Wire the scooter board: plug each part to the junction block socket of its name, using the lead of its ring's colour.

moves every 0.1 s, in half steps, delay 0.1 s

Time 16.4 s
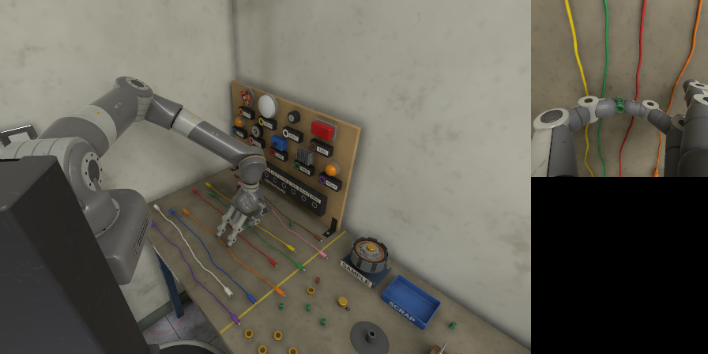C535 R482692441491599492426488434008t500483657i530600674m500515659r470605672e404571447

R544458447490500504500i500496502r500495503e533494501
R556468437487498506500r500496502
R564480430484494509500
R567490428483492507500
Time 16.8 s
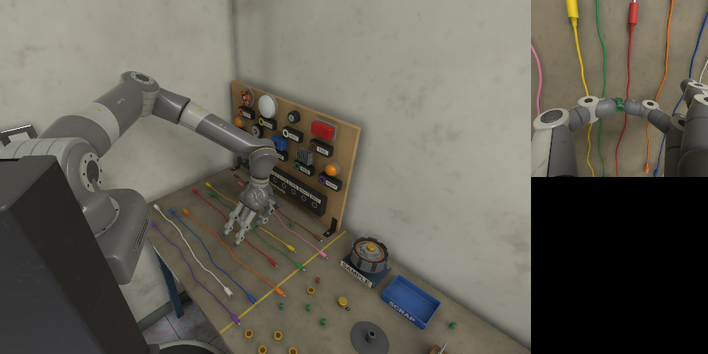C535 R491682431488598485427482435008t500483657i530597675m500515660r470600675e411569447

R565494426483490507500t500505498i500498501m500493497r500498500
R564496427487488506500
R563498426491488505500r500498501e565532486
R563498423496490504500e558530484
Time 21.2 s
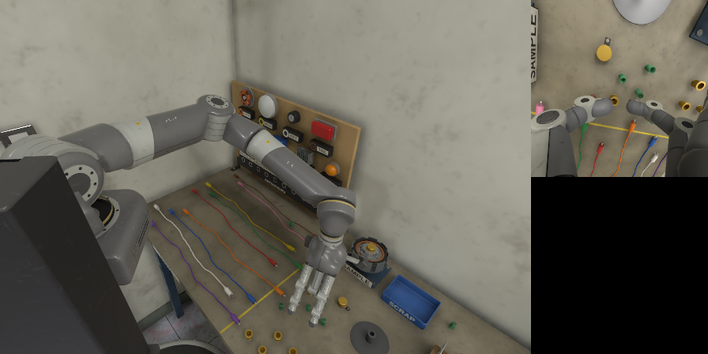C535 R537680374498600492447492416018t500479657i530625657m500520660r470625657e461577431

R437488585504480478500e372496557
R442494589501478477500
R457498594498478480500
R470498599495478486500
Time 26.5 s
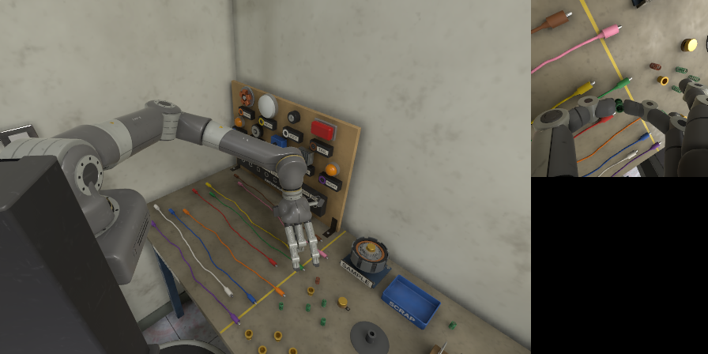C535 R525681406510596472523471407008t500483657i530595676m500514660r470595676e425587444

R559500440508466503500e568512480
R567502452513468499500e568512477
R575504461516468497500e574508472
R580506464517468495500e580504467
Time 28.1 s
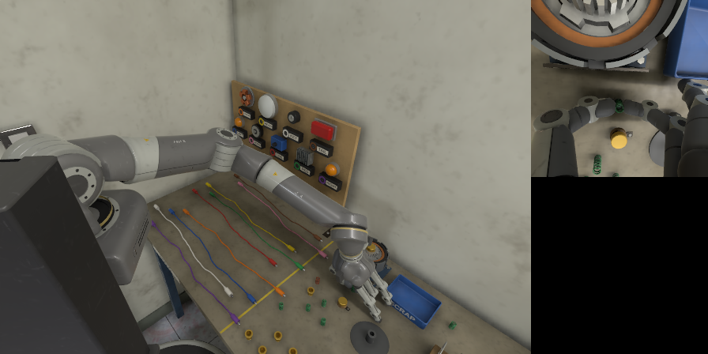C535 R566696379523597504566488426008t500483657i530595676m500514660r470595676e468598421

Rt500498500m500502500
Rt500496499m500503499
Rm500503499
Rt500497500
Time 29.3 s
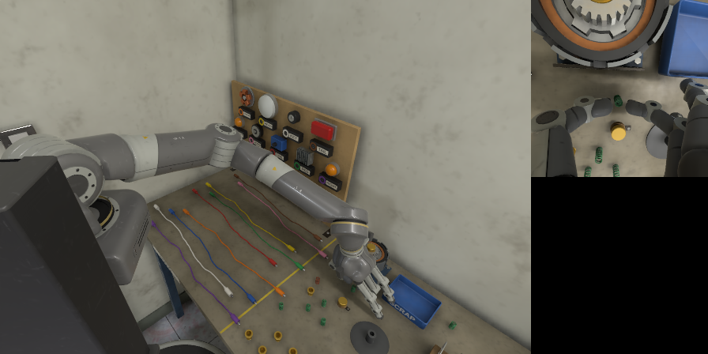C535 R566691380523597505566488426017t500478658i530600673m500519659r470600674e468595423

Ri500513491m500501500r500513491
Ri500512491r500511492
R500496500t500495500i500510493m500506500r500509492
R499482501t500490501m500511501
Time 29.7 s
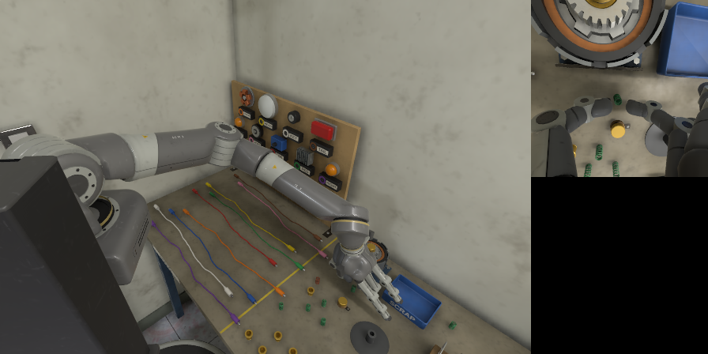C535 R566690380523597505566488426018t500478658i530618662m500519659r470619662e468595423

R494468505501502499500r500504496
R481456517504504496500t500493500r500503497
R466452530506506492500i500501499r500503497
R449462542509514489500m500501500r500503497
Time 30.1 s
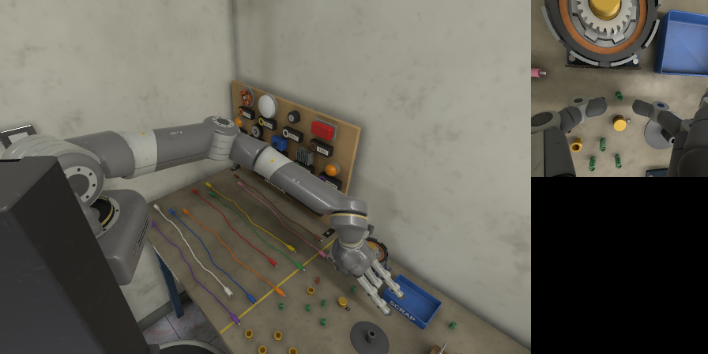C535 R564684381525597506565488425036t500470658i530623658m500529660r470620661e465590426

R442476552512522487500r500503497
R444488560512526487500r500503497e411486550
R449494566512528487500i500502498r500503497
R458498577509530489500r500504497
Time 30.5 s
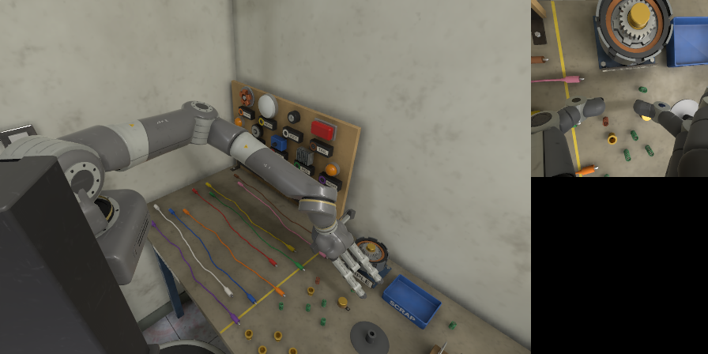C535 R551678394537592509549489413039t500468658i530623658m500530660r470617664e443584439

R471502585506530492500
R484506591504530496500
R496508595501528499500r500505496
R501516595499526499500r500505496
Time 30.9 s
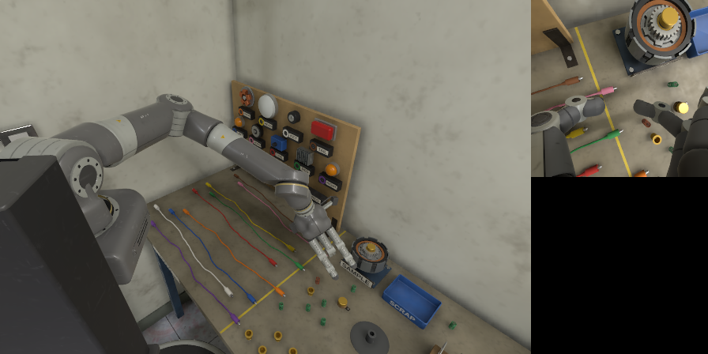C535 R546678410543590505529491405039t500468658i530623659m500530660r470620662e431582443

R502526587497522500500r500504496
R501538568497516500500
R503546548499510501500r500503497e496534496
R501542526r500503497e503532495
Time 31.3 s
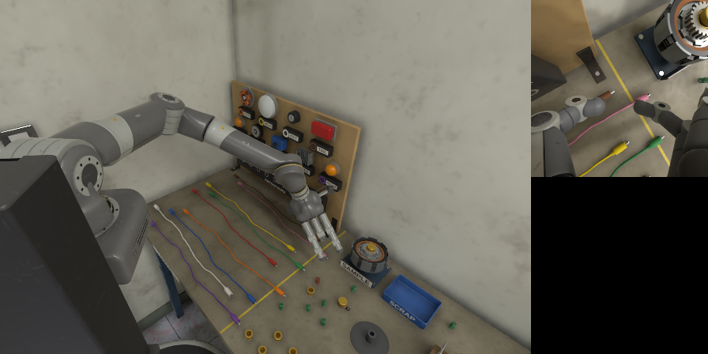C535 R546684429544590496513490401039t500468658i530623659m500530660r470622660e426583444

R502532509
R501516501
hold
Rr500503497
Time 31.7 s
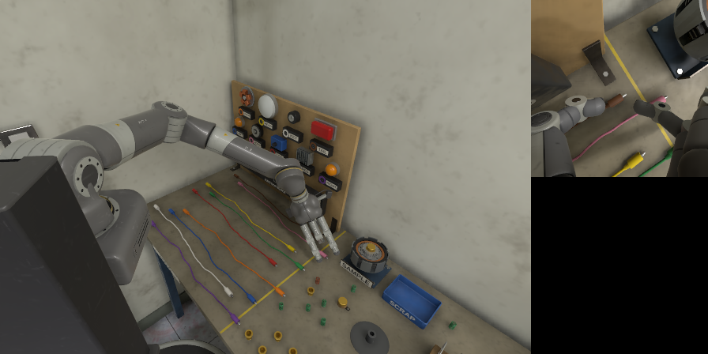C535 R546691432543590495511490401039t500468658i530623659m500530660r470621661e427588443

hold
R499502501
R500516506500504500500r500503497
R499528508499506499500
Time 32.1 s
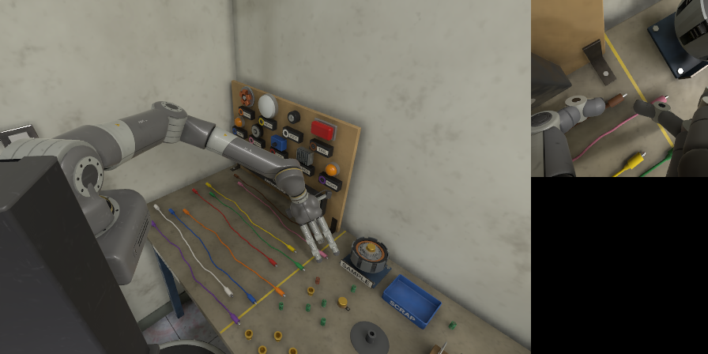C535 R546691432543590495511490401039t500468658i530623659m500530660r470619662e427588443

R500530506499504499500r500503497
R500524503500502500500r500503497
R500514500r500506494
hold
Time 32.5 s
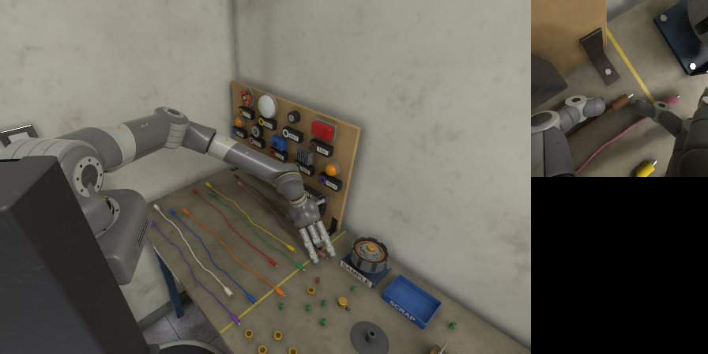C535 R546697434543590494508489401039t500468657i530623659m500530660r470617663e427592442

hold
Rt500505501i500502498m500495500
Rt500512501m500488500
Rm500488500
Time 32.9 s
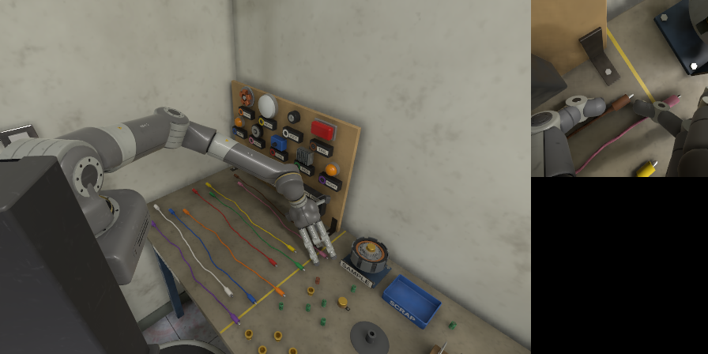C535 R546697434543590494508490401035t500470658i530623659m500528660r470619662e428592442

Rt500510500m500488500
Rt500508500m500501500
Rt500496499i500502498m500496497r500505495
Rt500497497i500499501m500494495r500502498
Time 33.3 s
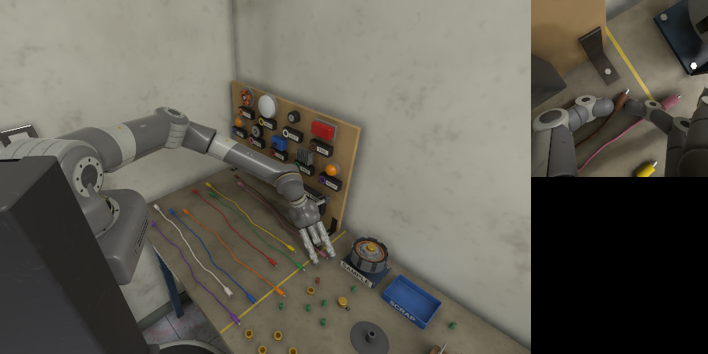C535 R546697433543590494508490401016t500480659i530622659m500519661r470619662e428592442

Rt500499497i500495504m500489494r500498502
Rt500505497i500492506m500488495r500495504
Rt500504499i500491507m500494499r500494504
Rt500502501i500492506m500500503r500494504
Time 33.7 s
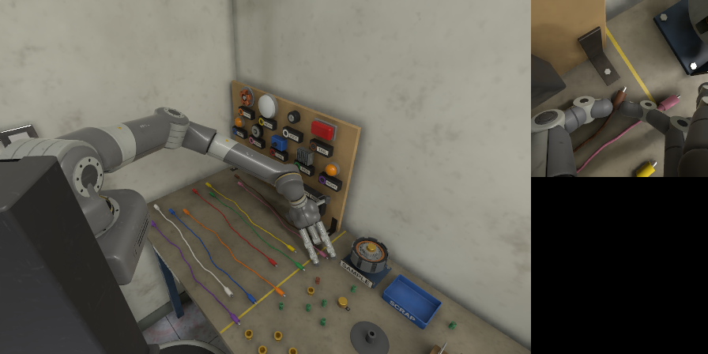C535 R546697433543590494508489401008t500479656i530615665m500510655r470614666e428592442

Rt500502500i500493505r500497502
Rt500503500i500499501m500500502r500496503
Ri500502498m500498500r500497502
Ri500504497m500497500r500499501
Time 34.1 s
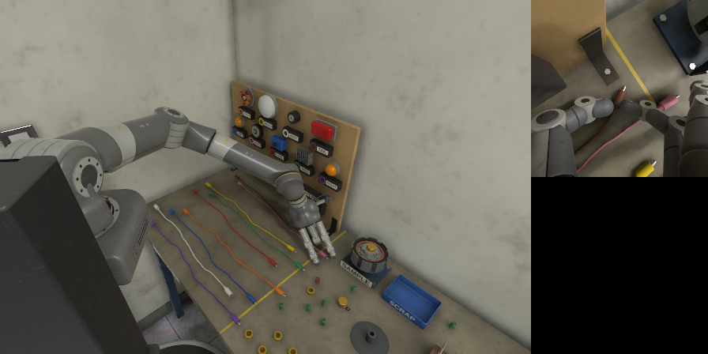C535 R546697433543590494508489401008t500480657i530611668m500511658r470612667e427592442

R501502499t500503499i500504497r500501499
R498494491i500501499
R494486481501502501500r500504497
R490482471501512501500t500503499i500500499m500497499
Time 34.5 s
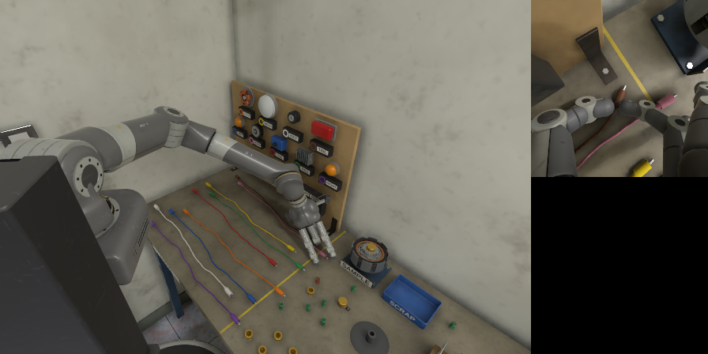C535 R546696432543590494508489401005t500481657i530613667m500509658r470610669e427592442

R488484465500522500500t500503499i500497502m500499499r500505496
R489492470500528500500t500502501i500513490m500505502r500510492
R491496478500530500500i500512491r500509492
R495498488499520499500i500511491
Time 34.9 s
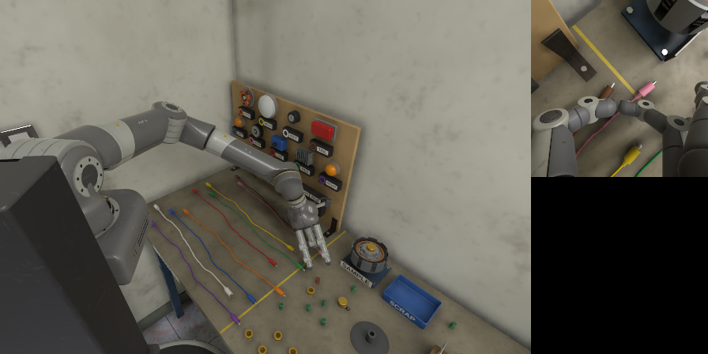C535 R544693425541590487491490401003t500484657i530617663m500510658r470619662e427588443

hold
Rr500505496
R500500500t500498500m500503500
Rt500493500m500508500
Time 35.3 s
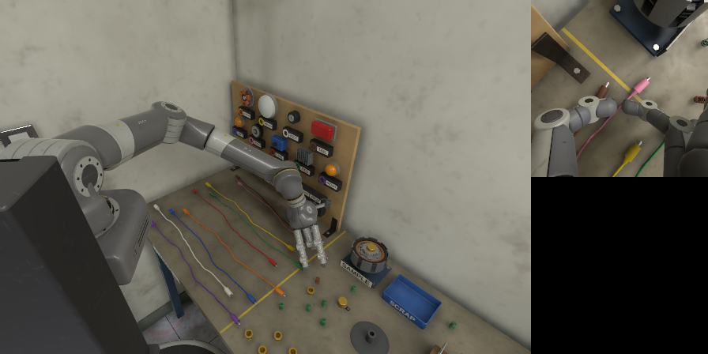C535 R543693424541590484485490402006t500484657i530624657m500513660r470622659e426588443

Rr500501499
hold
hold
hold
hold
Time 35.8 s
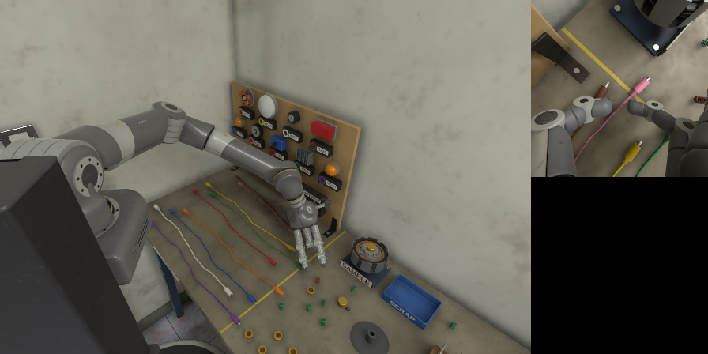C535 R543693424541590484485489402020t500477657i530624657m500521660r470625657e426588443

R497490503t500499501
R494478508
R491472511
R491472511
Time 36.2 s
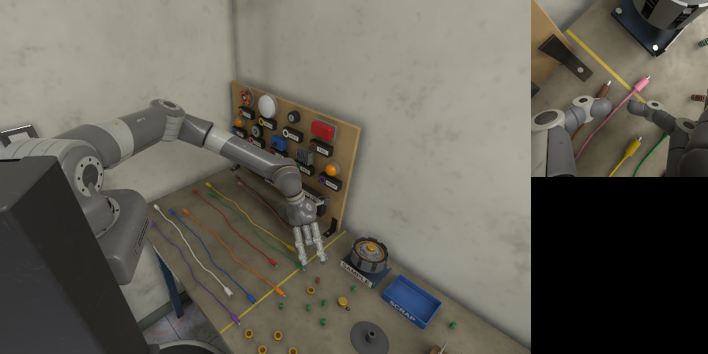C535 R542690425541590484485490402021t500476658i530624657m500521660r470625657e425587444

R494480505
hold
hold
Rt500498500m500503501
Rt500494500m500507501
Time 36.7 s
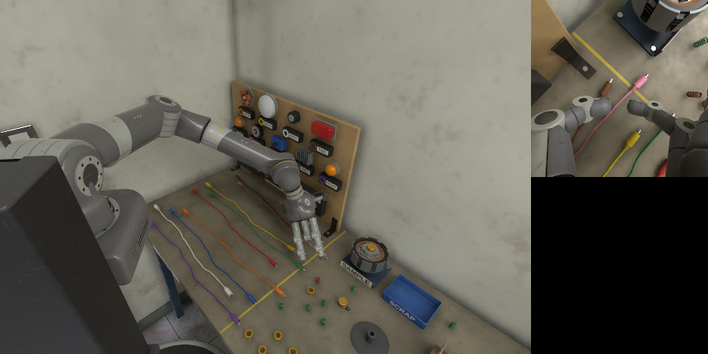C535 R541687426541590484485490402022t500476658i530624657m500521660r470625657e423584445

Rm500506500
hold
hold
hold
R501500501
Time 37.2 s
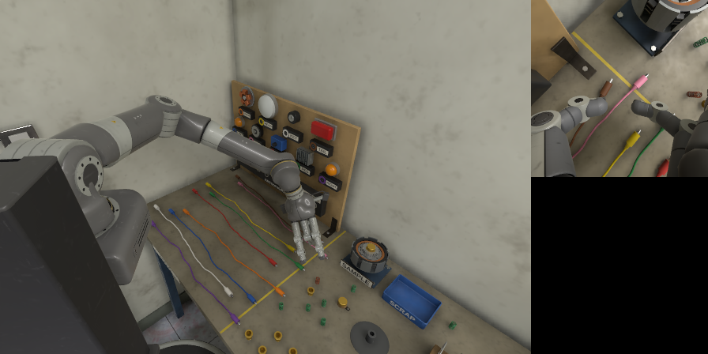C535 R541687426541590484485489402033t500471658i530624657m500527660r470625657e423584445

R507508505500496500500
R514518509500490500500
R516522512500486500500
R518522514500486500500
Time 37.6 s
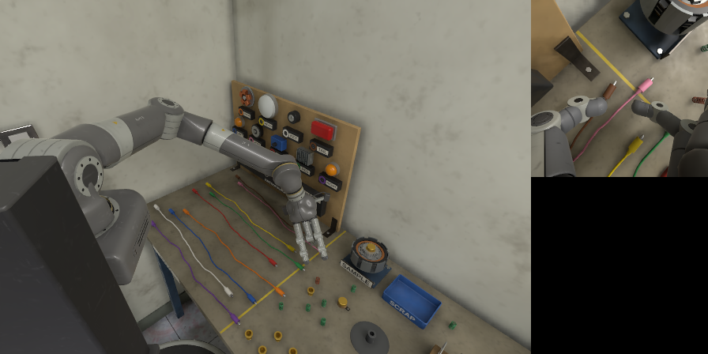C535 R543690428541590487491489401033t500471658i530624657m500527660r470625657e425586444

R519522513500486500500
R519524513500486500500
R512524508
R503524503503496500500
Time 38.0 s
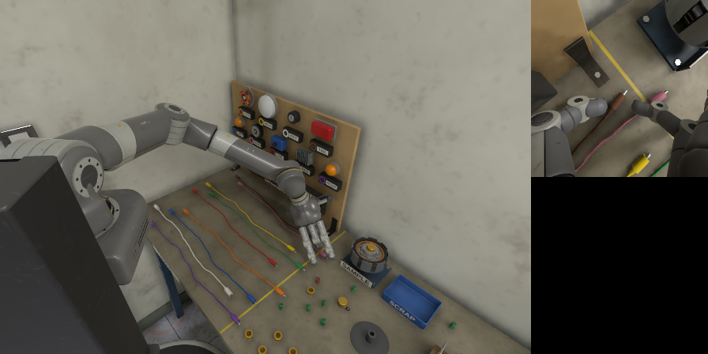C535 R547695431542590490500489401033t500471658i530624657m500527660r470625657e429589443

R499516501
hold
hold
Rt500505500m500498500
Rt500513500m500489500
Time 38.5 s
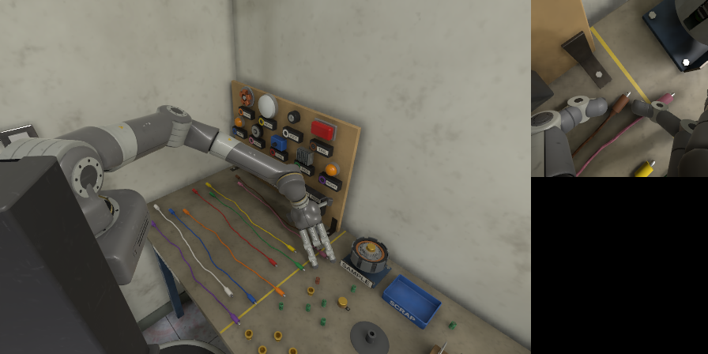C535 R547697431542590491501490400033t500471658i530624657m500527660r470625657e430591442

R499502499m500488500
Rt500507500m500492500
Rt500498499i500499501m500499498r500498501
Rt500498498i500493506m500498497r500494505
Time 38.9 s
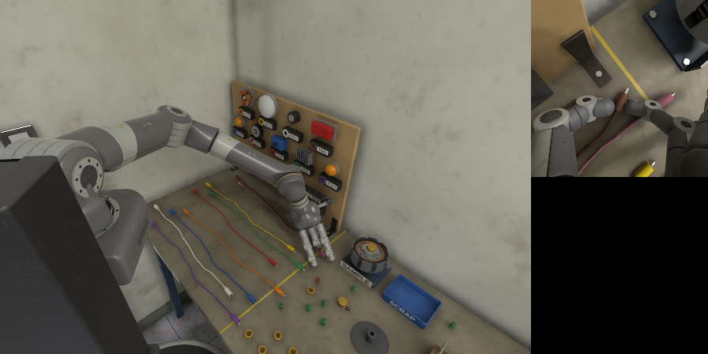C535 R547698431542590491501490400013t500481658i530624657m500517660r470625657e430591442

Rt500503498m500493496r500493506
Rt500504499i500492506m500494498r500492506
Rt500502500i500492506m500498500r500492506
Rt500502500i500492506m500499501r500492506
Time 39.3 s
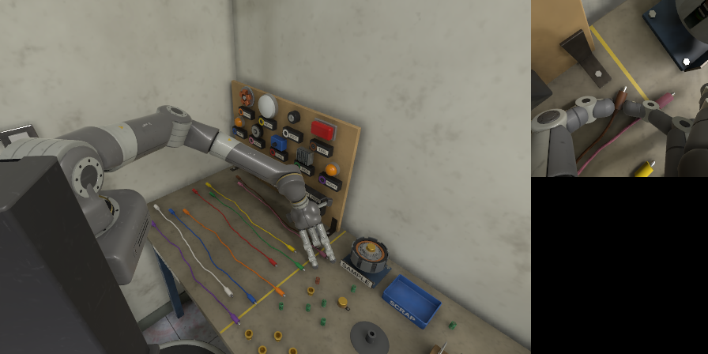C535 R547698431542590491501490401009t500481656i530617663m500514657r470617663e430591442

Ri500492505r500492505
Rt500502500i500492505r500492505
R506500498t500502500i500495503m500498500
R510498491500502500500t500503499i500499500m500497499r500495503
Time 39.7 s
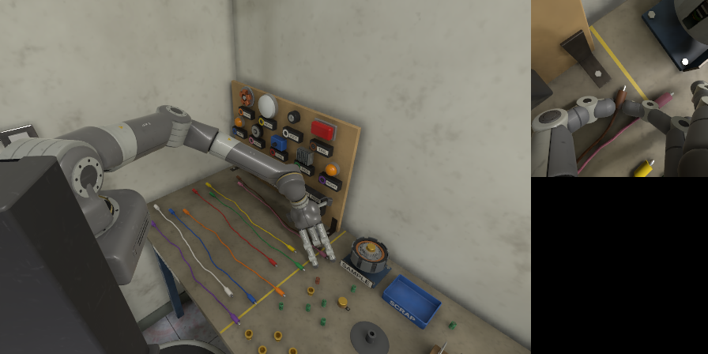C535 R547697431542590491501489401009t500482657i530608669m500514658r470613666e430591442

R515500487t500503499i500501499m500496498
R514504485i500501499m500496499
R509504489501498499500t500501500m500499500r500500501
Rt500499500i500499501m500501500r500501500
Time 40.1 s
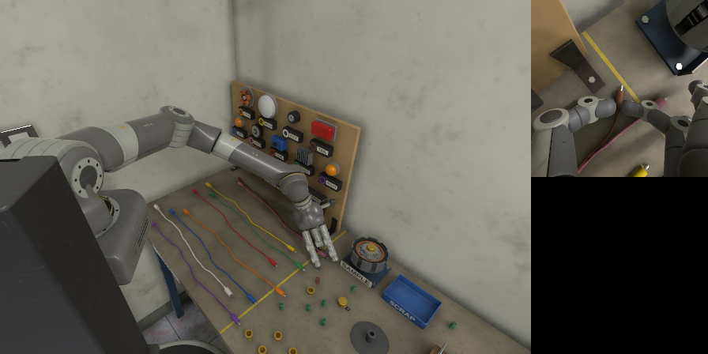C535 R549697428542590490500489401007t500483657i530607669m500513658r470610668e432591442

Rt500497500m500503500
Rt500496500m500505500r500501499
Rt500495500m500506500r500501499
Rt500496500m500504500
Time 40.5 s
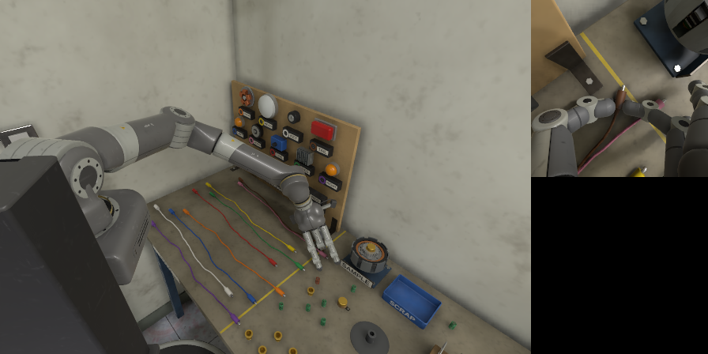C535 R550697428542590490501488401011t500481657i530606670m500515658r470612667e432591441

Rr500499500
Rr500498501
Rr500497502
Rr500497502
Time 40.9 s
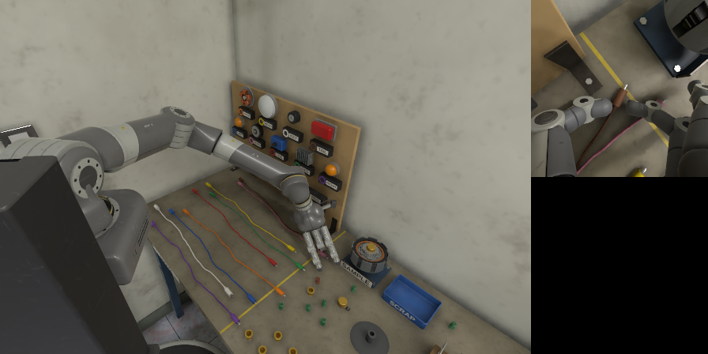C535 R550697428542590490501489401018t500478657i530606670m500519658r470612666e432591441

R496490501r500496502
R490478504r500496502
R488472505i500503498r500501499
R489472502i500511493m500501501r500508495
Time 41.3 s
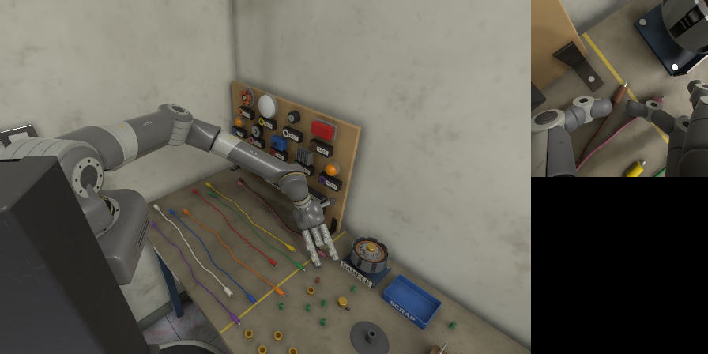C535 R548694428542590491501489401018t500477657i530606670m500519658r470608668e431589442

R491482502t500499501i500513491m500502502r500509494
Ri500513491r500509494
Ri500509493r500508494
Ri500506495m500501500r500507495
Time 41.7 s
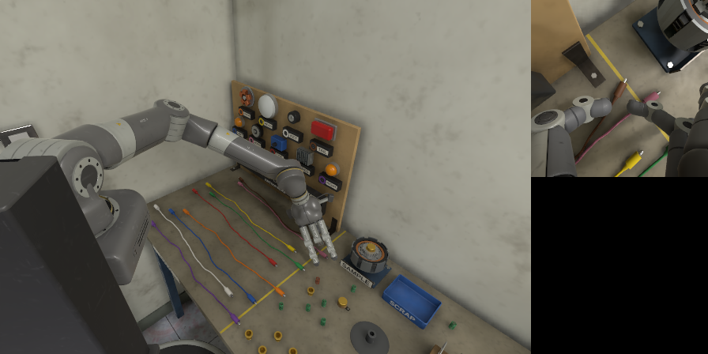C535 R547691429543590491501489401021t500477658i530622660m500521660r470619661e429587443

R500498500t500498500m500502500r500505496
R496484501t500490501i500501499m500511500e491498502
R491470505t500490501i500502498
R475460517499502499500r500502498
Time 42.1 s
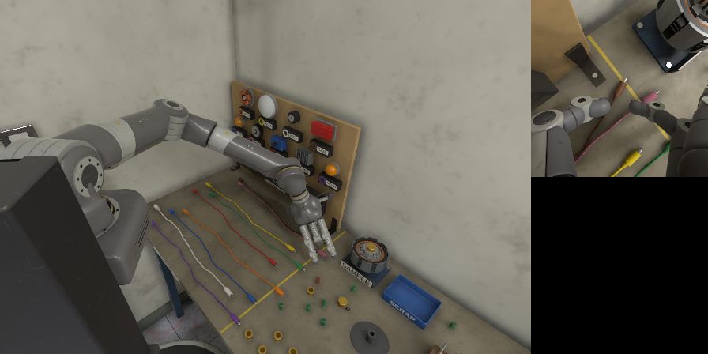C535 R546688429543590491501489401034t500471658i530622659m500528660r470622659e427585444

R453456531497506497500t500495500
R434462540496516498500i500503497
R421472543496526501500
R424482538496532504500
